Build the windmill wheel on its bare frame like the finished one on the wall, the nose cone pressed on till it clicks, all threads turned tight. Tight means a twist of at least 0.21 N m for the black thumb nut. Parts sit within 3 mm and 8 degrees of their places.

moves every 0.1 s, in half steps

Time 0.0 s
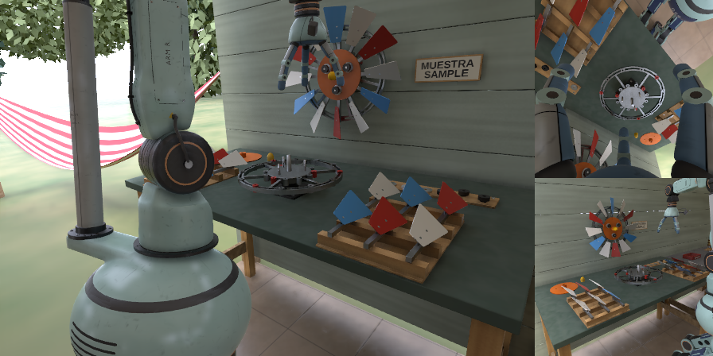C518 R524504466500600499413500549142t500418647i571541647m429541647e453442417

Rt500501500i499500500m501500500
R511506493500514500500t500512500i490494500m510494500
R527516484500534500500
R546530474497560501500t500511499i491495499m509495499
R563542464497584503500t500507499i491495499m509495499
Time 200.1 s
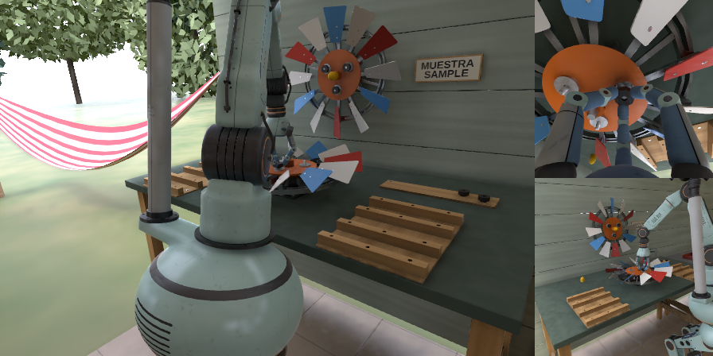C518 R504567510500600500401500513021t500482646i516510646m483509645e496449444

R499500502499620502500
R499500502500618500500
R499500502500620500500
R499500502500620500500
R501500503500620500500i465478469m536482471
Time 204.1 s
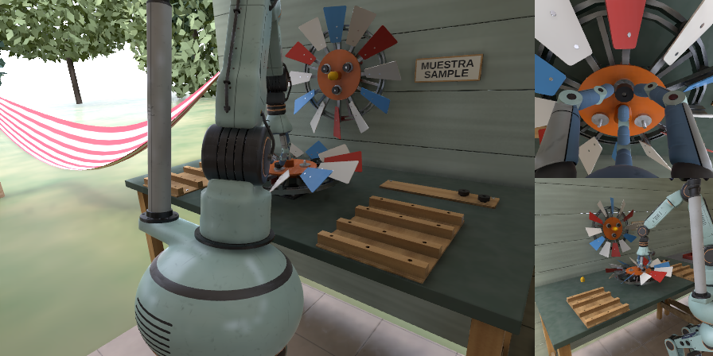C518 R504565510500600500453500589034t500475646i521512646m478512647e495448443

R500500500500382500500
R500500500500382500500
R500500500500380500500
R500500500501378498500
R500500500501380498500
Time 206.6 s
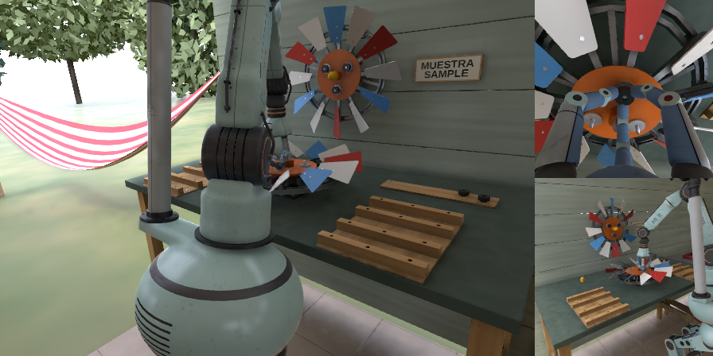C518 R504567510500600500459500591021t500483645i517510646m483508646e496449444

R499500502499618502500
R499500502500620500500
R499500502500620500500
R499500502499620502500
R501500503499620502500
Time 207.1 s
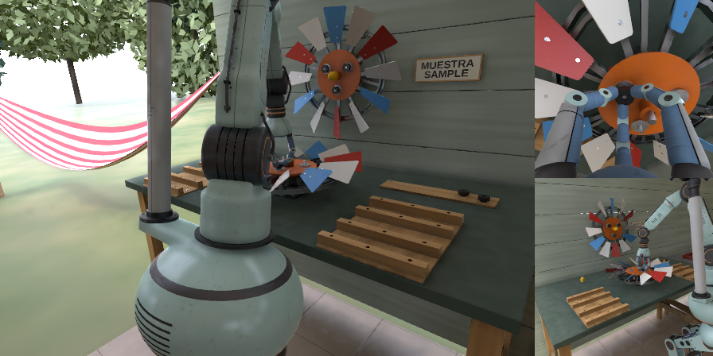C518 R504567510500600500564500577021t500482645i517510646m483508646e496449444

R501500503500620500500
R501500503500618500500
R502500501499620502500
R502500501499620502500
R502500501500618500500
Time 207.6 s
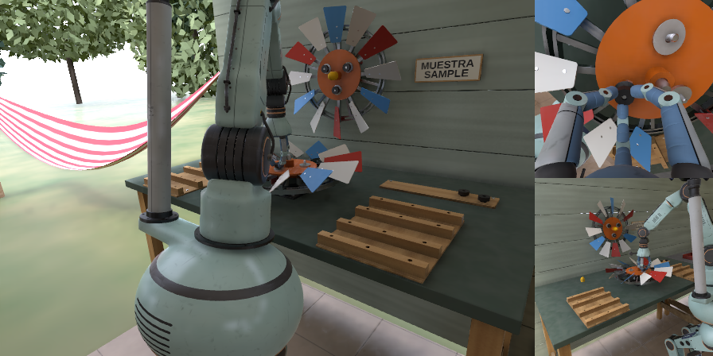C518 R503567510500600500597500477021t500482645i517509646m483507646e496449444

R502500501500622500500
R502500501500620500500t500523488i469484479m530485480
R504500501500620500500t500508497i488494495m511494495
R503500499500612500500t500499500i501500500m499500500
R503500499500570500500t500497500i503501500m498502500
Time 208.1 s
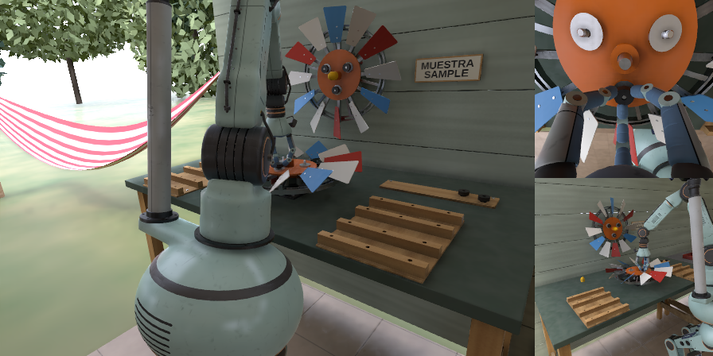C518 R504567510500600500523500403024t500480646i518510646m482508647e496449444

R502500501500526500500t500497499i504502499m497502499
Rt500498499
Ri502502500
R500500500500490500500
R500494500500450500500
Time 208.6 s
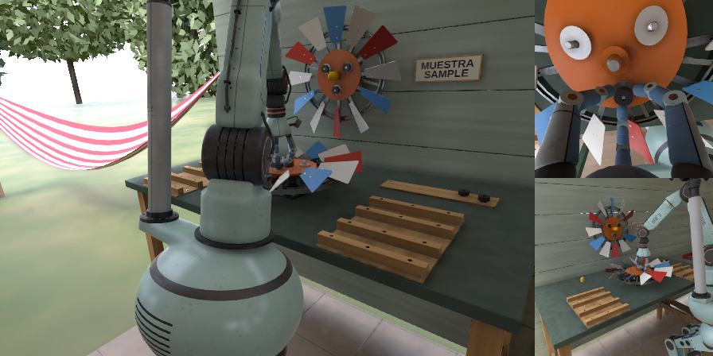C518 R504567510500600500515500401031t500477645i521512646m479510646e496449444

R500488500500406500500m499501500
R500490500500384500500
R500496500500382500500t500499501m499502501
R500500500500382500500t500498501
R500500500500380500500m500502501
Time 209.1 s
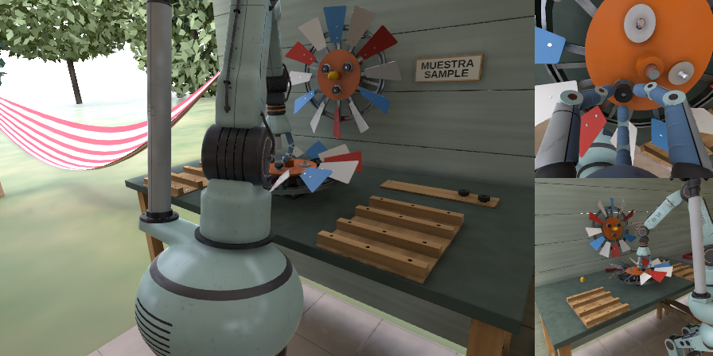C518 R504566510500600500592500460033t500476646i521512646m478511646e496449443

R500500500500382500500
R500500500503382499500i502501501
R500500500502382501500
R500500500500380500500
R500500500501380498500t500499500
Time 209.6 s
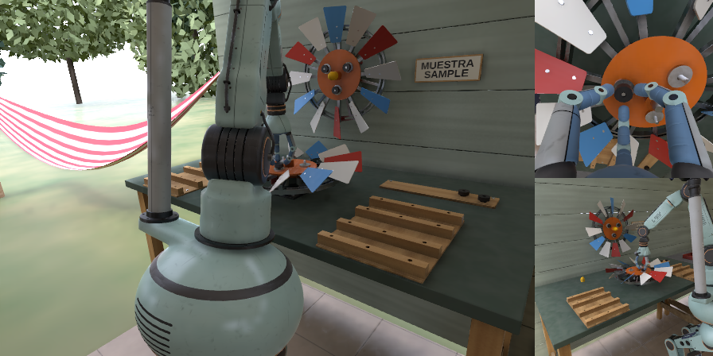C518 R504566510500600500576500565034t500475646i522513647m478513647e496449443

R500500500501380498500
R500500500500380500500
R500500500500380500500
R500500500501380498500
R500500500501380498500
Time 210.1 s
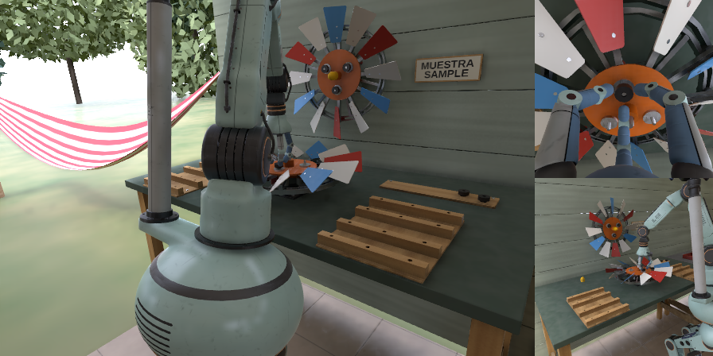C518 R504566510500600500475500597035t500474646i522513647m478512647e495448443

R500500500500380500500
R500502500500378500500
R500500500501382498500
R500500500501382498500
R500500500500380500500
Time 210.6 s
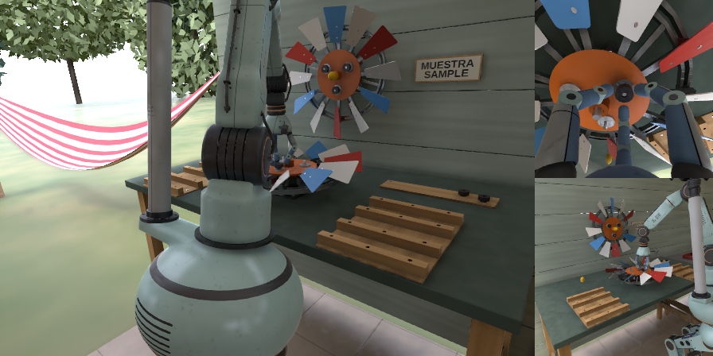C518 R504566510500600500402500518035t500474646i522513647m478512647e495449443

R500500500500382500500
R500500500501380498500
R500500500501380498500t500504500i495497500m505497500
R500506500500380500500
R500512500500390500500t500504501m505497500
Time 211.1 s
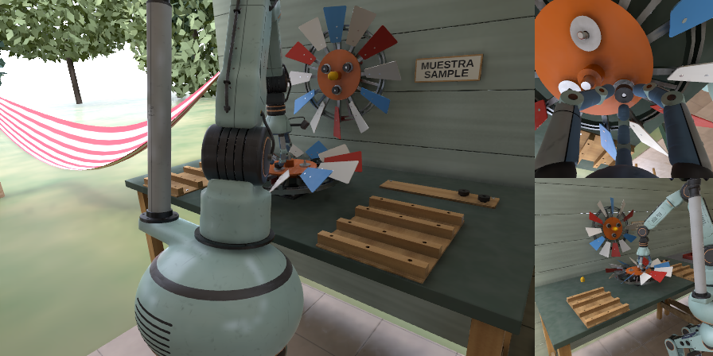C518 R504566510500600500440500420028t500477646i519511647m481511647e496449444

R500510500502430501500t500504501i495497500
R500504500502474501500t500505500i500499499m501500499
Rt500502499i498498499m503499499
R500502500500508500500t500513493i483489490m519491490
R500502500500550500500t500524486i470481479m532483478
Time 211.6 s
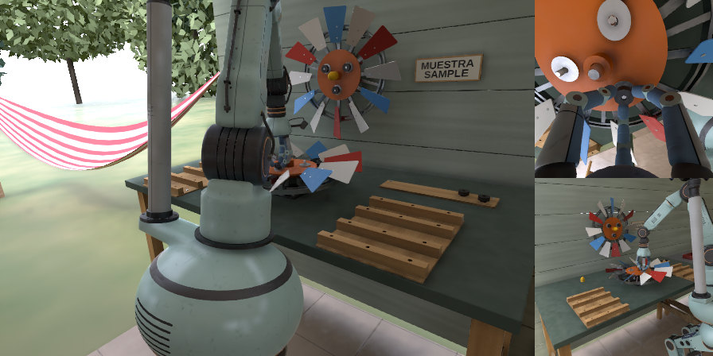C518 R504567510499600500466500406024t500480647i517511647m482510647e496449444

R500502500500596500500t500531480i462477468m539478467
R502500501498616499500i463478469m537477469
R502500501497618501500m535477469
R502500501499618502500
R503500499500622500500
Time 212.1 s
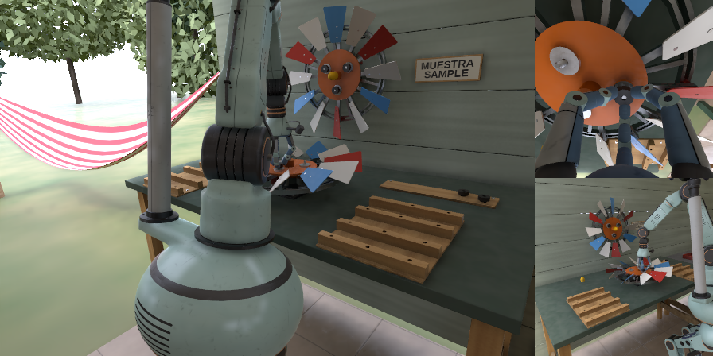C518 R504568510500600500402500479021t500482645i516510646m485511646e496449445

R500500500500620500500
R500500500500618500500
R502500501499620502500
R500500500499620502500
R500500500500618500500t500529482i463479469m534476470
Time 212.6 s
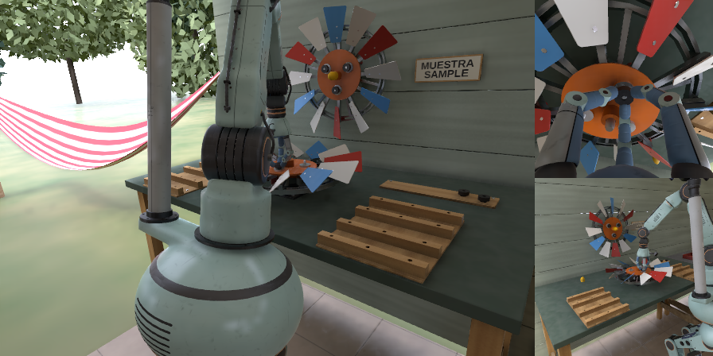C518 R504568510500600500440500580021t500482645i516510646m485511646e496449444

R500500500500618500500
R500500500499620502500
R502500501499622502500
R502500501499620502500
R500500500500618500500
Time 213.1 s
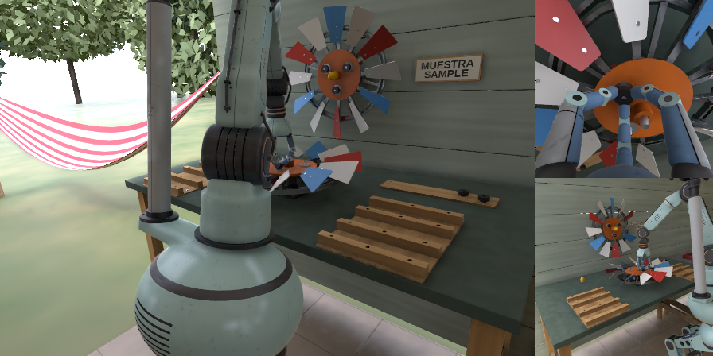C518 R504568510500600500544500590021t500482646i516510646m485510646e496449444

R500500500500620500500
R502500501499618502500
R502500501499620502500m534475469
R500500500500618500500
R500500500500618500500
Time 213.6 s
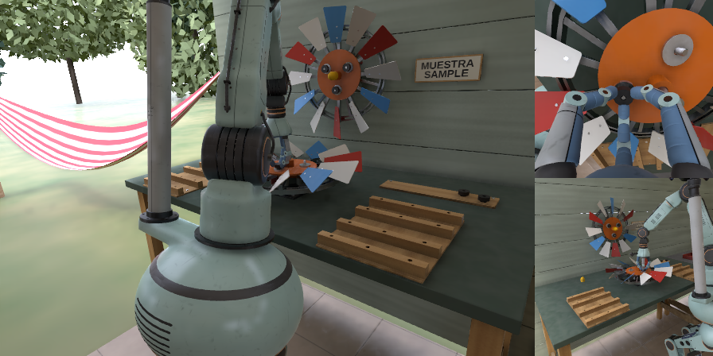C518 R504568510500600500600500499021t500481646i515511646m484509646e496449445

R500500500500620500500
R500500500499620502500
R500500500499620502500t500523487i472482479m528481479
R500500500500620500500t500508497i489493495m511493495
R500500500500612500500t500499500i501500500m499500500
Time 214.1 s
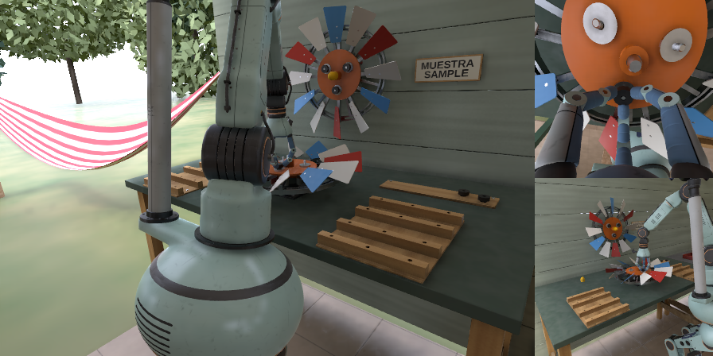C518 R504568510500600500542500409022t500481646i515511646m483509646e496449445

R500500500500570500500t500497500i502502500m498501500
Rt500496500i503502500m497502500
hold
R500500500500500500500t500499500
R500498500500492500500i502501500m498501500
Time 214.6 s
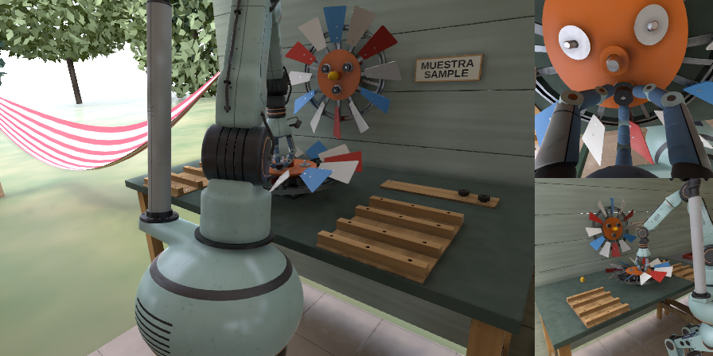C518 R504568510500600500512500401030t500476646i519513646m480512647e496449444

R500494500500454500500t500499500
R500492500500412500500i502500500
R500494500501392498500i502500500
R500498500501390498500t500499500
R500500500500388500500i501500500
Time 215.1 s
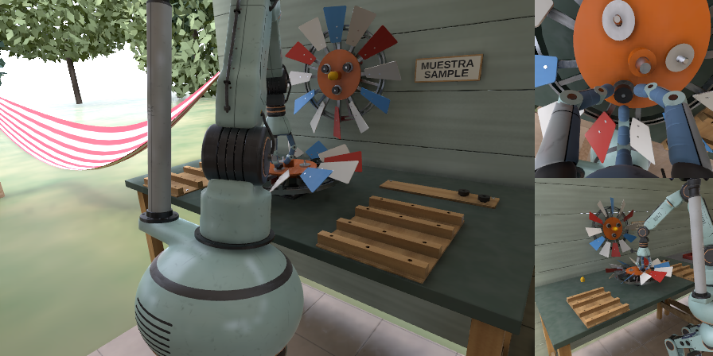C518 R504566510500600500577500436034t500475646i521513646m478512647e496449444

R500500500500388500500
R500500500500388500500
R499500502500388500500
R501500503500388500500
R500500500500388500500
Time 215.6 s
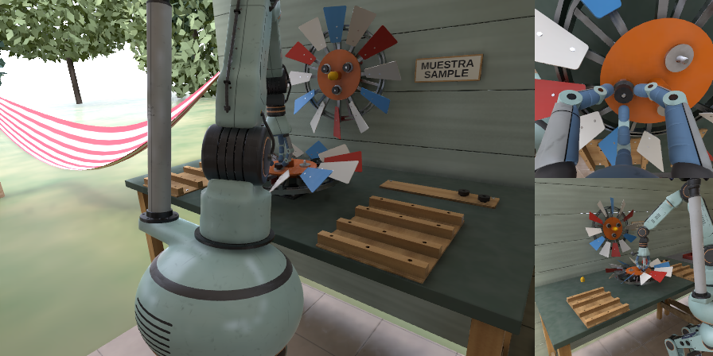C518 R504566510500600500597500525034t500475646i521513646m478512647e496449444

R501500498500388500500
R500500500500390500500
R500500500500390500500
R500500500500388500500
R500500500502390501500
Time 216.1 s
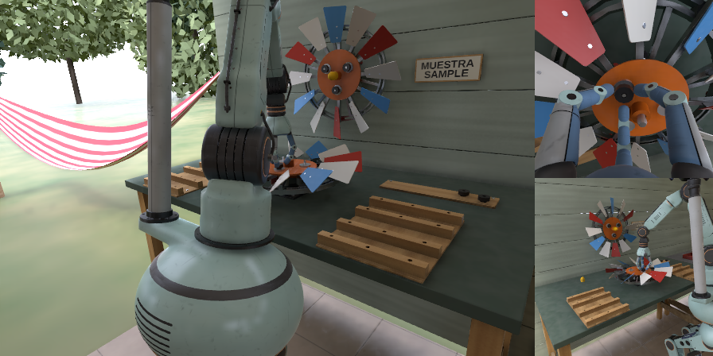C518 R504566510500600500517500599034t500475646i522513646m478512647e496449444

R500500500502388501500
R500500500501390498500
R499500502501388498500
R499500502501388498500m499502500
R500500500500388500500m499501500
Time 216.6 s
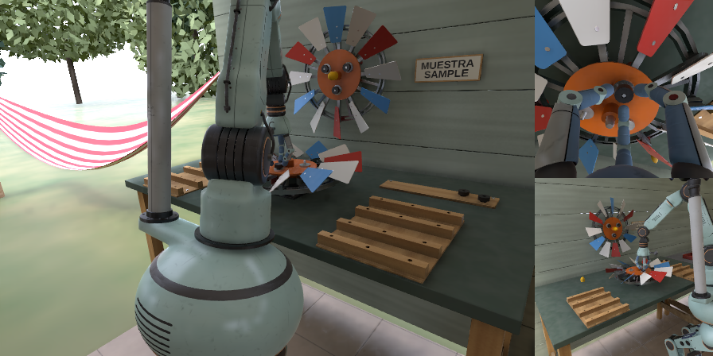C518 R504566510500600500423500564034t500475646i522513646m479512646e496449444

R500500500500388500500
R500500500501390498500
R500500500501390498500
R500502500500390500500t500504500i496497500m504498500
R500506500500388500500
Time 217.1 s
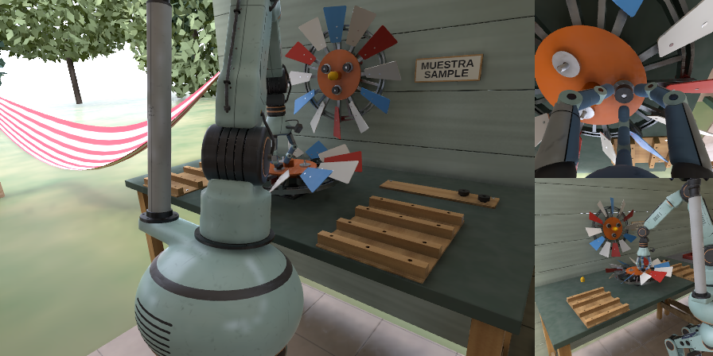C518 R504566510500600500406500465033t500475646i521513646m478512646e496449444

R500510500501398498500t500504500m504498500
R500508500501434498500t500504500i496498500m504498500
R500504500500476500500t500504500i500500501m500501500
Rt500500499i499499499m501499499
Rt500511494i484490491m516491491
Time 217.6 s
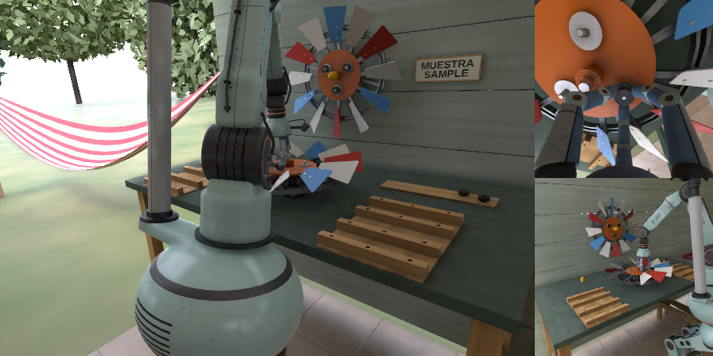C518 R504568510500600500435500424027t500480647i518511647m481511647e496449445

Rt500522488i471482479m530483480
R500502500500506500500t500530482i464478469m537479470
R502500501500542500500t500529482i465479470
R502500501500580500500i465479471m534479472
R500500500500596500500
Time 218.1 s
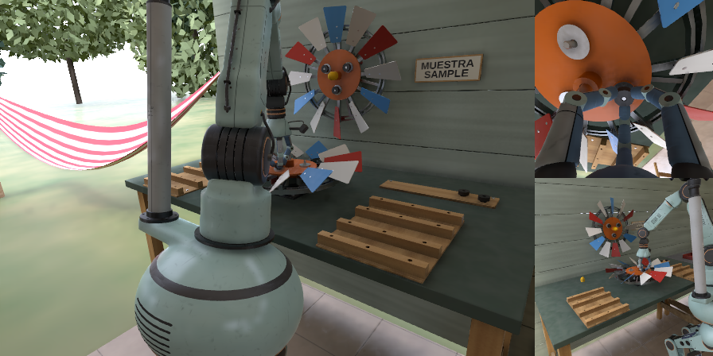C518 R504568510500600500415500447021t500482645i516510645m484511645e496449445

R500500500499600502500m534478472
R500500500499598502500
R500500500500600500500
R500500500500600500500
R500500500500600500500
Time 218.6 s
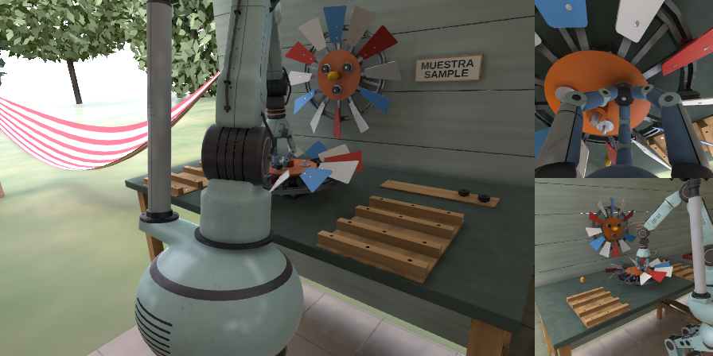C518 R504568510500600500404500529021t500482645i516510645m484511645e496449445

R502500501499598502500
R502500501499600502500
R500500500500600500500
R500500500500598500500
R500500500499584502500
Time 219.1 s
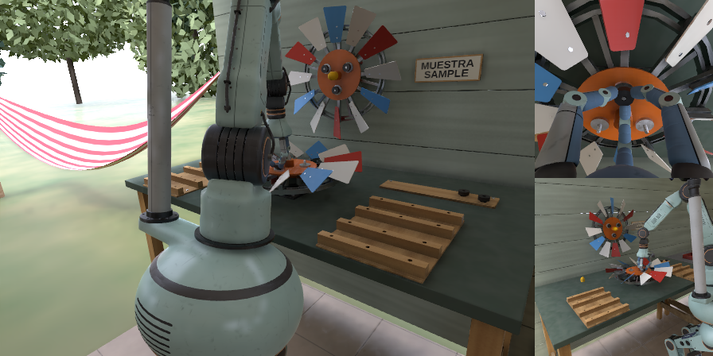C518 R504568510500600500475500597021t500482645i516510645m485511645e496449445

R502500501499568502500i465478471m532476472
R502500501500558500500
R500500500500552500500
R500500500500546500500
R500500500500542500500
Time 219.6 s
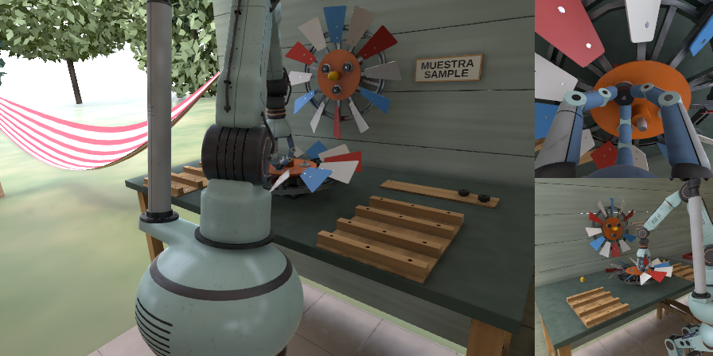C518 R504568510500600500529500596021t500481645i518508646m486511645e496449445

R500500500500540500500i463481470m530475473
R500500500500538500500
R500500500500534500500
R500500500500530500500i462482470m528474474
R498500499500526500500
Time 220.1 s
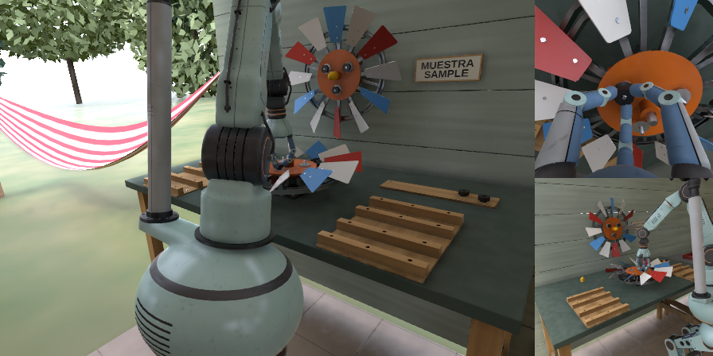C518 R504568510500600500558500581021t500481645i518507646m487512645e496449445

R497500501500524500500i462484470m527472473
R499500502500524500500
R499500502500524500500
R499500502500522500500i461484470m526471474
R499500502502522501500
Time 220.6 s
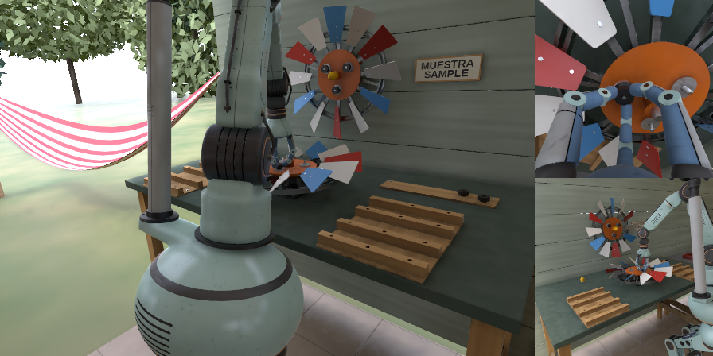C518 R504568510500600500574500567022t500481645i519506646m487512645e496449445

R497500501502520501500t501529482i460486470
R499500504500520500500
R499500504500520500500t501528482m528478475
R499500504500520500500
R499500504500518500500t501528482i459487469
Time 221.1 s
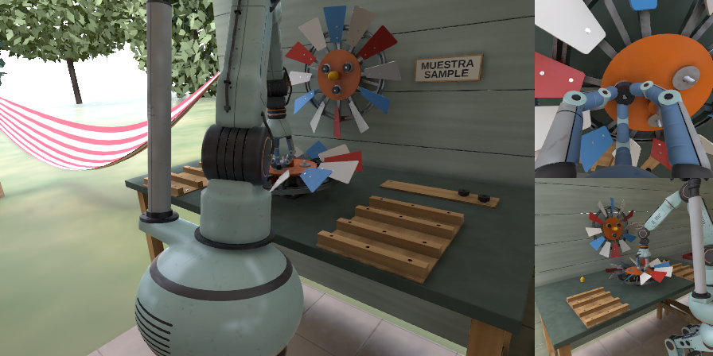C518 R504568510500600500584500554021t500482645i520506646m485506645e496449445

R499500504500518500500
R499500504500518500500t501528482i458487469
R499500504500516500500t501528483
Rt501528483i458488469
Rt501528483
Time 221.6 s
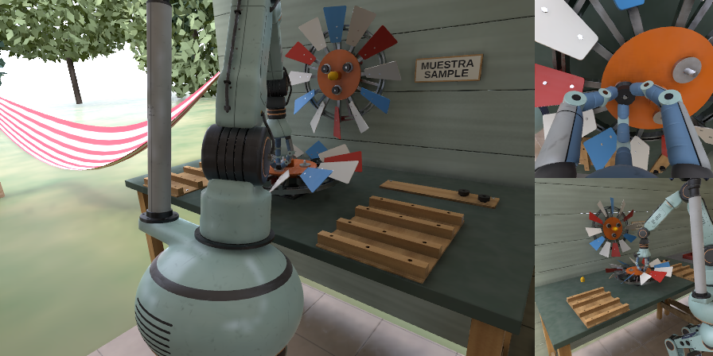C518 R504568510500600500590500544021t500482645i520506646m485507645e496449445

Rt501528483i457488469m528478476
Rt502528483
Rt501522488i465487476m523484483
Rt500508497i487496495m508493496
R500498504t500499500i501500500m499500500
Rt500497500i502502500m497501500
hold
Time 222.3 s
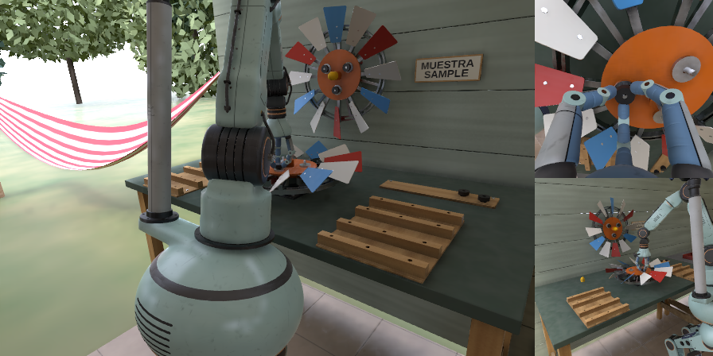C518 R504568510500600500590500543026t500479646i522506646m484509645e496449445

hold
R499496502t500500499
R499478502
R504460500t500495500i504503500m494503500
R528448493500498500500t500494501i504505500m493504501
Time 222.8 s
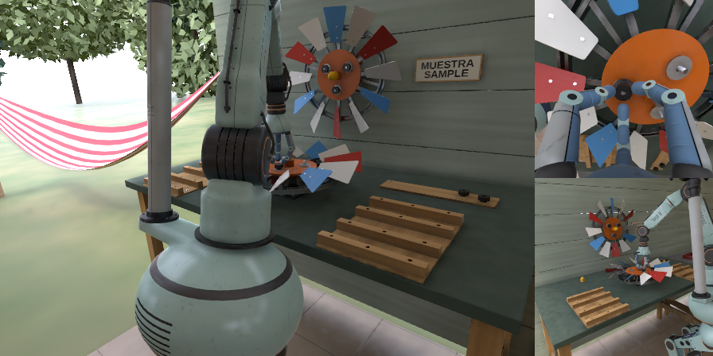C518 R504564510500600500590500543030t500477645i523508646m482510645e495448442

R556444487500496500500t500494501i503505500m493505501
R593464479500492500500t500497501i501504500
R621488473500490500500t500498501i500503501m498502501
R635500471501488498500
R637502470499488497500
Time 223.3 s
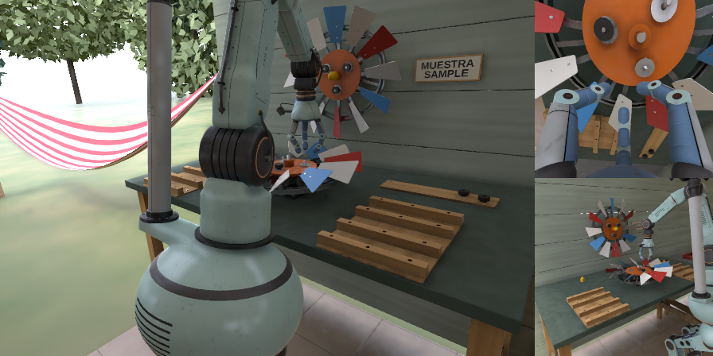C518 R530556504499600501587501549043t500471646i526515647m474514646e499447437

R636502467499488497500
R638502468499488497500
R635502469499490497500
R635502469499490497500
R638502468499488497500
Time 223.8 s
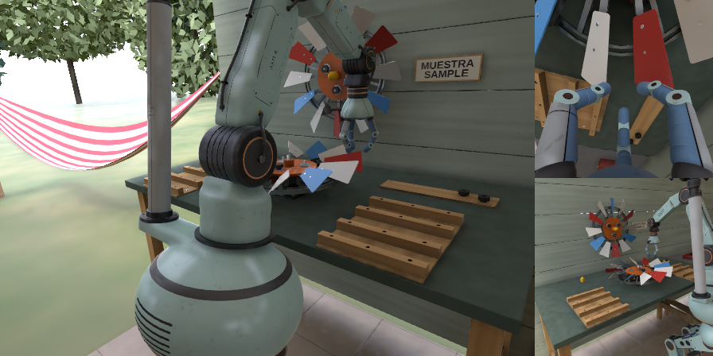C518 R567556496499600500581501558043t500470646i526515647m474515647e512453442

R633502469501488498500
R638502468501488498500
R635502469499488497500
R633502470499488497500
R635502469499488497500
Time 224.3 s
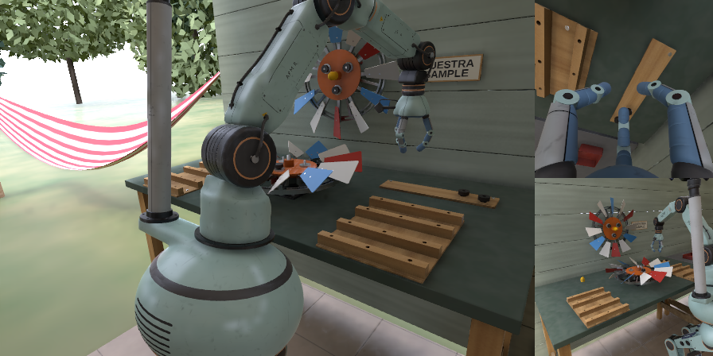C518 R603555487499600500574501567043t500470646i526515647m474515647e533465446

R633506470501490498500
R626516470501490498500
R612540475499490497500
R591564480499492497500
R562582487
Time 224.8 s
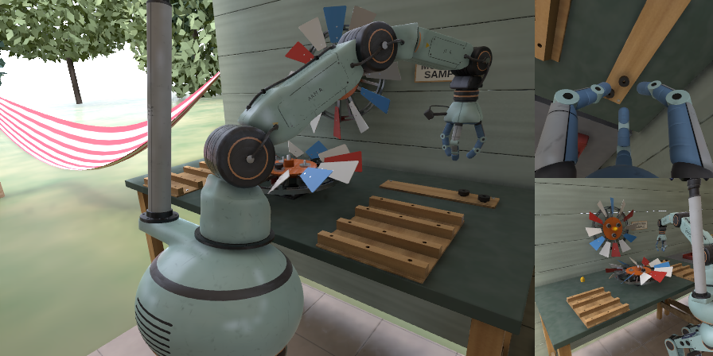C518 R635563479499600500568501574043t500470646i526515647m474515647e556492446

R534590494501498498500
R513578499
R504558501
R499530502
hold
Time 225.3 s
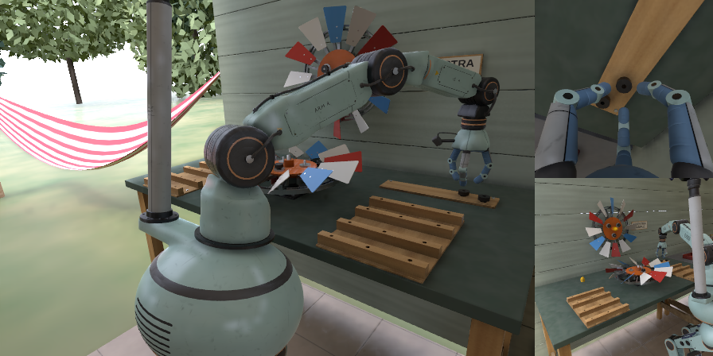C518 R639581478499600500567501574043t500470646i526515647m474515647e561502447

hold
hold
hold
R500518500
R500536500
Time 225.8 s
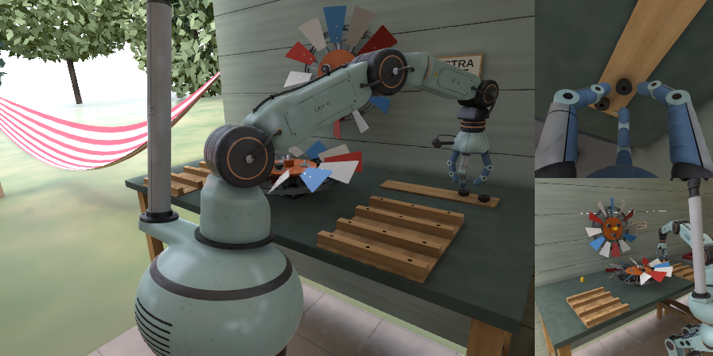C518 R639583478500600500567500574043t500470646i526515647m474515647e561502447

R500538500
R500532500t500505500i495497500m505498500
R498520499
R497508501t500505500i495497500m505497500
Rt500505500i495497500m504497500
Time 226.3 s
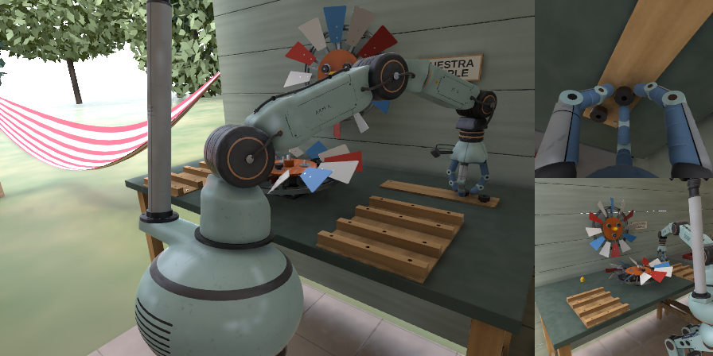C518 R639589479500600500567500574033t500476646i521512647m479512647e561504448

R502500501t500505500i495497500m504497500
Rt500505500i495497500m505497500
Rt500505500i495497500m505497500
Rt500506498i491495496m508496497
Rt500518491i477486485m522487486
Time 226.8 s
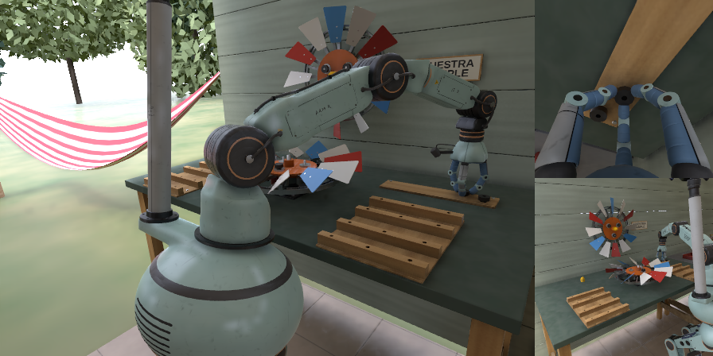C518 R639589479500600500567500574024t500480647i517510648m482510647e562505448

Rt500528482i465480471m534480472
Rt500530480i463478467m537479468
Ri463478468m536481470
Rt500528482
Rm537482470
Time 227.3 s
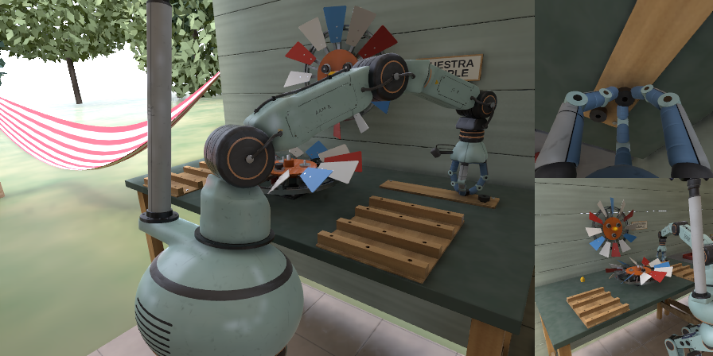C518 R639589479500600500567500574021t500483645i516511646m483508646e562505448

R500496500t500525484i467477471m535484473
R500478500t500520489i473480479m530488481
R500458500t500519490i473481480m529488482
R498448499m528488482
R498454499
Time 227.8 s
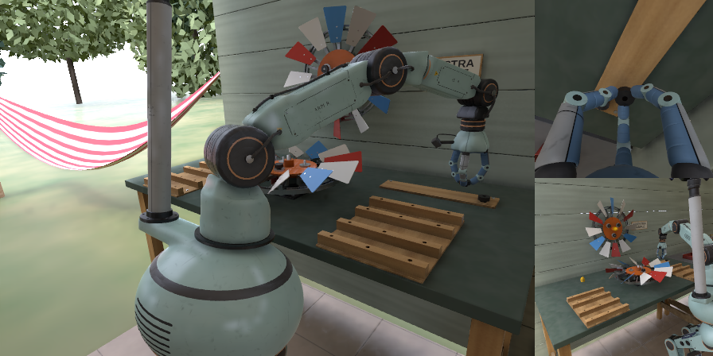C518 R639580479500600500567500574022t500482645i517510647m483509646e560501447

R500470500
hold
hold
hold
hold
R500476500500488500500
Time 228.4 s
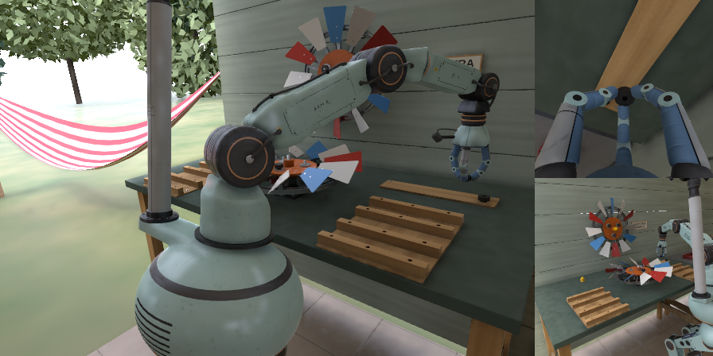C518 R639577479499600500566500575022t500482646i517510647m483509646e560500447

R500448500500474500500
R493422502501460498500
R482406508501446498500m528489482
R450416520500432500500
R419438534500422500500t500523487i469480475m531487478
